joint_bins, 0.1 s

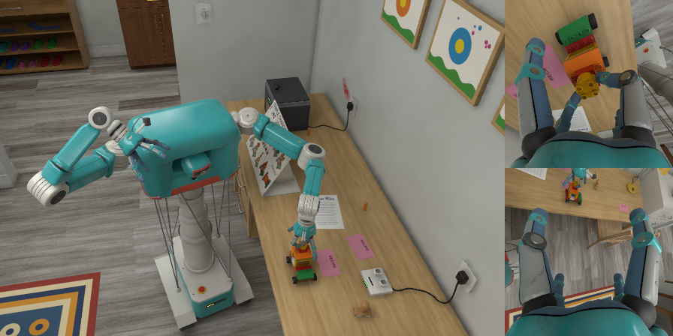R joints 88 73 -11 127 -68 93 -37, 315 -182 533, 51 55 -67, 62 -77 -16, 126, tips 0 -73 123, 72 0 123, 0 72 123, -72 0 123. L joints 69 47 -53 77 -102 96 -43, 556 269 149, 1 -2 -100, 14 -99 2, 30, tips 0 21 121, 76 0 122, 0 -22 122, -80 0 120. Torso joints 410. Base. Camera 1361 -333 1412, -67 32 -67, 43 90 1

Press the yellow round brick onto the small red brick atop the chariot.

128 128 128 128 128 128 128 255 128 128 128 128 128 128 128 128 128 128 128 128 128 128 128 128 128 128 128 99 128 137 129 136 128 124 128 120 129 122 128 124 128 128 128 128
